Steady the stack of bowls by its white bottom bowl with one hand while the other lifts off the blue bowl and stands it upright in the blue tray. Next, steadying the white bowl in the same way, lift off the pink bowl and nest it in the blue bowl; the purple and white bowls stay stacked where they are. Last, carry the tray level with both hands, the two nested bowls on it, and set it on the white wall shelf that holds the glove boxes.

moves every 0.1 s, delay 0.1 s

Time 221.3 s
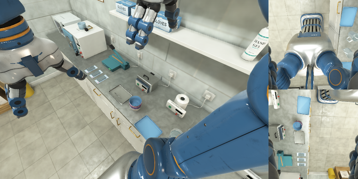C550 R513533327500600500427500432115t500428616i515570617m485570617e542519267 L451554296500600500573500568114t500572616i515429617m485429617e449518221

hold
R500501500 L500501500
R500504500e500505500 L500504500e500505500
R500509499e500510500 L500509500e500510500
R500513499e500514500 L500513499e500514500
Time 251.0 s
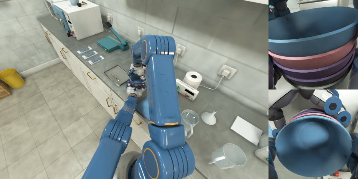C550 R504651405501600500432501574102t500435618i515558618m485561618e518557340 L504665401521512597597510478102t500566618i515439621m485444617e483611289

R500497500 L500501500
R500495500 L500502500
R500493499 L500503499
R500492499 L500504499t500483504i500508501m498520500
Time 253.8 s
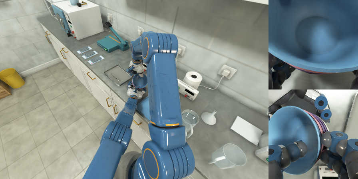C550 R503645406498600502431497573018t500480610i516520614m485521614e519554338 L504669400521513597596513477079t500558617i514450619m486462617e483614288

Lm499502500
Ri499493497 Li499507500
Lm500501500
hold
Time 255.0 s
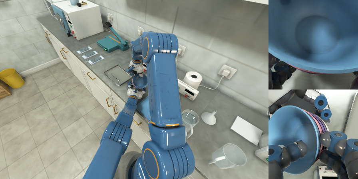C550 R503645406498600502431497573017t500480610i516519614m485520613e519554338 L504669400521513597596513477078t500557617i515449619m485463617e483614288

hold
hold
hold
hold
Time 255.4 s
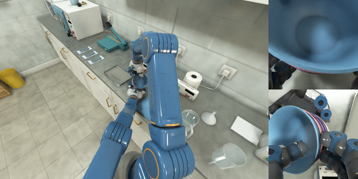C550 R503645406498600502431497573017t500480610i516519614m485520613e519554338 L504669400521513597596513477078t500557617i515449619m485463617e483614288

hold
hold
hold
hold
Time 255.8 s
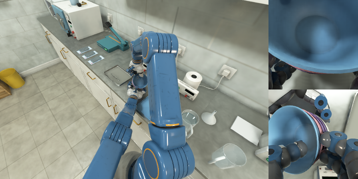C550 R503645406498600502431497573017t500480610i516519614m485520613e519554338 L504669400521513597596513477078t500557617i515449619m485463617e483614288

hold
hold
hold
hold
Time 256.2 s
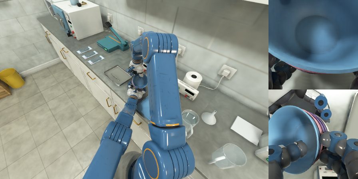C550 R503645406498600502431497573017t500480610i516519614m485520613e519554338 L504669400521513597596513477078t500557617i515449619m485463617e483614288

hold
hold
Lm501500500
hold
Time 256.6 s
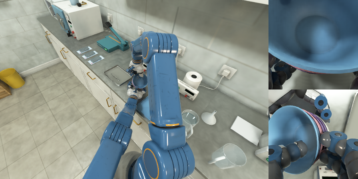C550 R503645406498600502431497573017t500480610i516519614m485520613e519554338 L504669400521513597596513477078t500557617i515449619m485463617e483614288

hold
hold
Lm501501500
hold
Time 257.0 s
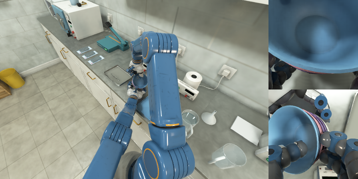C550 R503645406498600502431497573016t500480610i516519614m485520613e519554338 L504669400521513597596513477078t500557617i515449619m485463617e483614288

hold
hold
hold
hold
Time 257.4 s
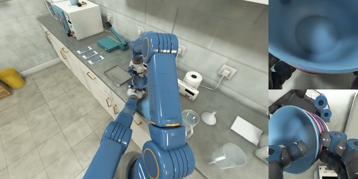C550 R503645406498600502431497573016t500480610i516519614m485520613e519554338 L504670400521513597596513477078t500557617i515449619m485463617e483614288

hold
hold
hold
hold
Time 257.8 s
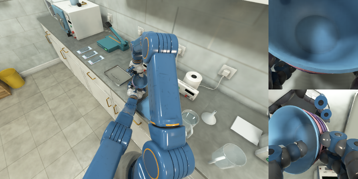C550 R503645406498600502431497573016t500480610i516519614m485520613e519554338 L504670400521514597596513477078t500557617i515449619m485463617e483614288

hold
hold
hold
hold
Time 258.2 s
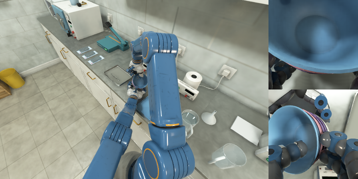C550 R503645406498600502431497573016t500480610i516519614m485520613e519554338 L504670400521514597596513477078t500557617i515449619m485463617e483614288

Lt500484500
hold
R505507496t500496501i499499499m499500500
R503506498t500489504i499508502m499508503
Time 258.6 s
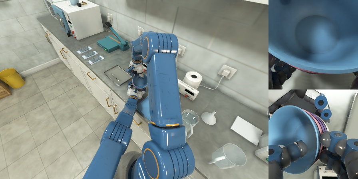C550 R503645406498600502431497573016t500480610i516519614m485520613e519554338 L504669400521513597596513477078t500557616i515450619m485463617e483614288

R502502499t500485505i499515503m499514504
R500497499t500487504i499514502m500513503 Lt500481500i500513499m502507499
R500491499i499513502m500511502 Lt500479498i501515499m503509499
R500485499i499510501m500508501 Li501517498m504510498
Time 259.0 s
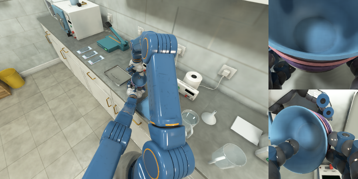C550 R503643407499600501432499573042t500467615i516531617m484532617e519555338 L504668401521513597597511478077t500554617i514448619m484461618e483613288

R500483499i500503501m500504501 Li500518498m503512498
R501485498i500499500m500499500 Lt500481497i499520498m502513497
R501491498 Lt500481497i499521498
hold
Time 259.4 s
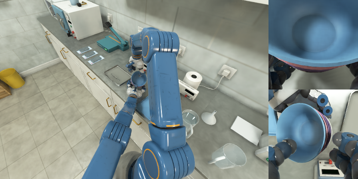C550 R503637406500600501432499573049t500464616i515536618m485536618e519552337 L504667401521512597597510478075t500552616i516447618m485462618e483613288

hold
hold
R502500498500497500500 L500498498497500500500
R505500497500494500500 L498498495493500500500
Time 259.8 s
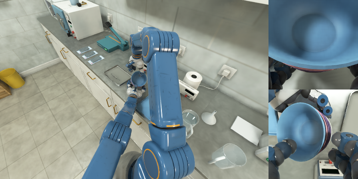C550 R503637406500600500431500573048t500464616i515535617m485535618e519552337 L504668401521513597597510478074t500551615i516447618m484463618e483613288

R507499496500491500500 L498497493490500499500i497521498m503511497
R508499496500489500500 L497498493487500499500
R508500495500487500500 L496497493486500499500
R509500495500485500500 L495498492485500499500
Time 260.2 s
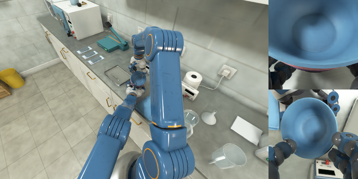C550 R506637405500600500421500562048t500464616i515535617m485535618e521551336 L503667399521529593597505476074t500551615i516447618m484463618e483602289

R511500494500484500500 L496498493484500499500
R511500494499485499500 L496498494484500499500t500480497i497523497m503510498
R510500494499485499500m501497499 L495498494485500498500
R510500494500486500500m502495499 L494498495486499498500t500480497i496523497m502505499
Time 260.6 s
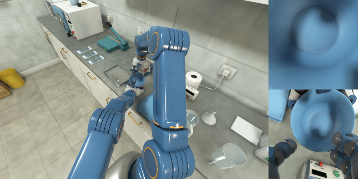C550 R510637403500600500409500541050t500464616i515535617m483538618e525549335 L501667395522550584597499476068t500550615i516448618m486469617e478592290

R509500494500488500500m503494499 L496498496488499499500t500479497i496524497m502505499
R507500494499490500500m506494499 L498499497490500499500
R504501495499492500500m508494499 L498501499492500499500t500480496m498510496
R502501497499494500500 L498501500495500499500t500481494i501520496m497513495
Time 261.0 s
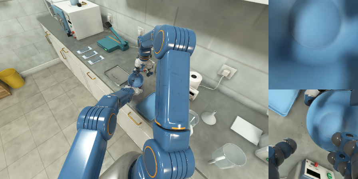C550 R514636401500600501403500525048t500464616i515535617m480533617e528548333 L499667393522563574597494477053t500541615i513457618m487473616e471589291

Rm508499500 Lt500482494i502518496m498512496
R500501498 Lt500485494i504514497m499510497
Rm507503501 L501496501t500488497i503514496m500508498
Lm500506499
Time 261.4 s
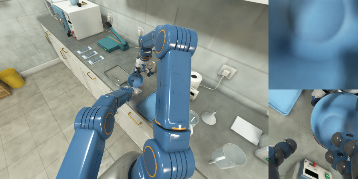C550 R515636401500600500402500521046t500464616i515535617m484529616e529547333 L499669393522566572597492477029t500528612i513466617m485486612e469590291

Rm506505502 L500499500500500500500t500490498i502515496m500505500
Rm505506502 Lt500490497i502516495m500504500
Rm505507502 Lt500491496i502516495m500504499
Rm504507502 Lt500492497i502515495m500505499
